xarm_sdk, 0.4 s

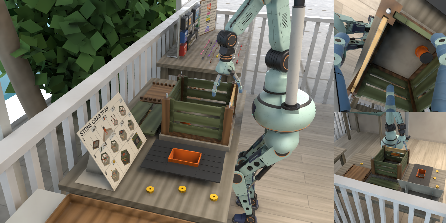R 236 244 309, -6 1 -100, 100 -3 -6, 142, tips 0 -81 147, 70 41 147, -70 41 147. Base. Camera 132 1732 951, 23 -85 -47, -96 -27 3
arm.set_servo_cartesian([236.5, 244.5, 308.6, -176.5, -0.3, 88.5])
arm.set_gripper_position(850)
arm.move_thumb(0.0, -81.1, 146.6)
arm.move_index(69.9, 40.6, 146.7)
arm.move_middle(-70.0, 40.7, 147.0)
base.move(0.0, 0.0, 0.0)

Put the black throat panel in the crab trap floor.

arm.set_servo_cartesian([236.2, 244.8, 308.6, -176.5, -0.3, 88.5])
arm.move_thumb(0.0, -81.3, 146.3)
arm.move_index(69.7, 40.7, 146.8)
arm.move_middle(-69.8, 40.7, 147.0)
base.move(23.4, 64.9, 0.0)
